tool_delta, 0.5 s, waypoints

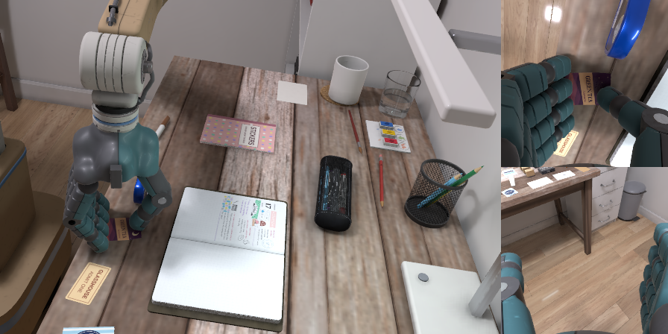R -715 438 419, 71 43 -56, -64 4 -77, 156, tips 0 -96 181, 43 93 184, 14 93 184, -14 93 184, -43 93 184. L -132 564 582, 0 100 0, 98 0 20, 30, tips 0 30 179, 43 -26 183, 14 -26 183, -14 -26 183, -43 -26 183. Camera 590, 8 60 80, 99 -13 0

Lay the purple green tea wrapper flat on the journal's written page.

R500500499500500500500 L502500473499500500493t500496500i500503499m500504499r500503499l500503499
